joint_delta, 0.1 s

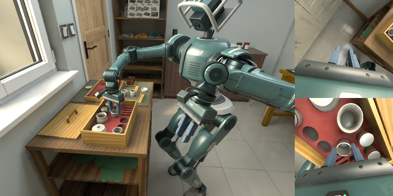R joints 84 19 -92 77 -95 84 22, 519 -66 75, 0 0 -100, 60 -80 -1, 44. L joints 112 89 -96 126 -92 87 -144, 387 378 232, 34 0 -94, -1 -100 -1, 26. Torso joints 333. Base. Camera 638 694 578, -33 -81 -49, -93 37 1

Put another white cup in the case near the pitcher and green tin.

R496499498498497496500491 B500500500
